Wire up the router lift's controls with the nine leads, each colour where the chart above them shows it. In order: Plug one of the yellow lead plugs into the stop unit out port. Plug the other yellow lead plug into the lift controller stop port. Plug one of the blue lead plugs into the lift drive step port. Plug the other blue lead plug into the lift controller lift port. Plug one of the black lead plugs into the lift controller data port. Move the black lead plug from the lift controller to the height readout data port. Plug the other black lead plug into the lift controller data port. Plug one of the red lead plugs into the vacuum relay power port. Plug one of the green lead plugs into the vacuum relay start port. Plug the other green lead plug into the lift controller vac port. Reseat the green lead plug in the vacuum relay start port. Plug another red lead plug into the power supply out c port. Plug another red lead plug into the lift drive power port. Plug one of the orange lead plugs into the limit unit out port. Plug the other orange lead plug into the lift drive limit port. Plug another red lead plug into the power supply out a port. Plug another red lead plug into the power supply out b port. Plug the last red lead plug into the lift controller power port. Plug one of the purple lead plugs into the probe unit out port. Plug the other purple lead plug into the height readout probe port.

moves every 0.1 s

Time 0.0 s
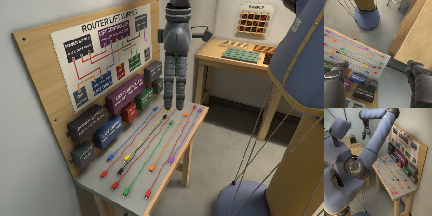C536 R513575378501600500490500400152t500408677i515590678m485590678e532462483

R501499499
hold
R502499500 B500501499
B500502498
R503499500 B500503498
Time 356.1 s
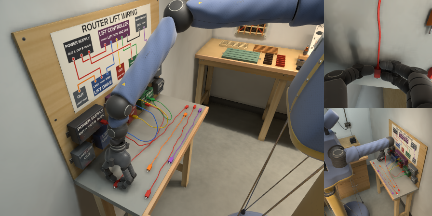C536 R456693379492598481592500462013t500479659i515512659m485517660e520546465

Ri500496501
Ri500496501
Rt500501500i500499501m500499500
Rt500511495i500494497m500492496
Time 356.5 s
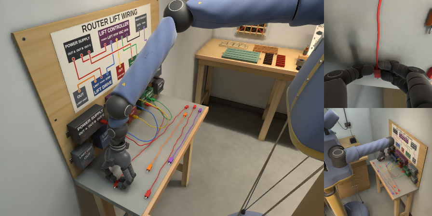C536 R456693379492598481592500462011t500479659i515509659m485517660e520545465

Rt500521488i500487492m500484491
Rt500526482i500481487m500478487
R501499500i500481488
Rt500525483
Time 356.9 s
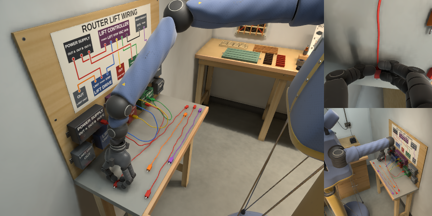C536 R456693379492598481592500462006t500483658i515508658m485515659e520546465

Rt500522485i500482490m500481490
R500498499t500520488i500484492m500483492
Rt500518489i500485492m500484492
R501498499
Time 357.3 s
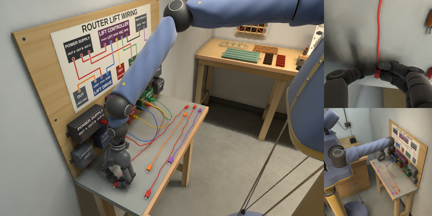C536 R456693379492598481592500462006t500483659i515508659m485515660e520545465

Rt500519488i500484491m500483491
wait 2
Rt500521486i500483490m500483491
Rt500524484i500481488m500481489
Rt500526482i500479487m500479488
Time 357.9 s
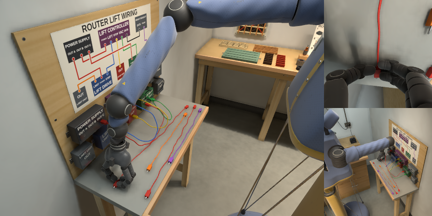C536 R456693379492598481592500462006t500483659i515508660m485514660e520545465

Rt500527481i500478486m500478487
hold
Rt500527480
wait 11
R501496499
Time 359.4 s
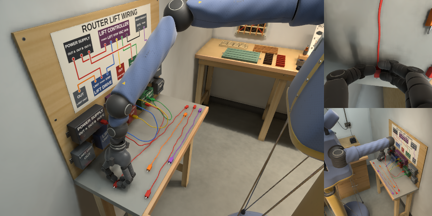C536 R456693379492598481592500462005t500483659i515508661m485514660e520545465

R501491499
R504484499500504500500t500526481
R509480499500508500500t500523484i500481488m500480489
R515479499499513500500t500521486i500483489m500482491
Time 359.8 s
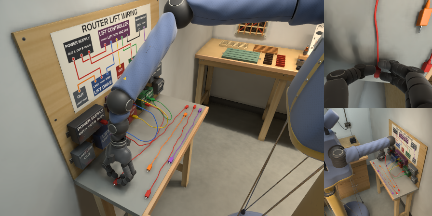C536 R458687379491598482590500457005t500483660i515508661m485514660e521542468

R519481499499516499500
R521482499499518499500t500522485i500482489m500481490
R521483499499518499500t500524483i500479487m500479488
R520484500499518499500t500526481i500477484m500477485e505498515
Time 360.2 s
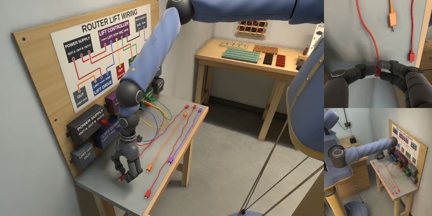C536 R466680379487598483576499435005t500485659i515509662m485515662e523541477

R519485502499518499500t500527480i500476483m500475484e504499512
R518485503499518499500e505498514
R519486505499519499500m500474483
R518487506499519499500
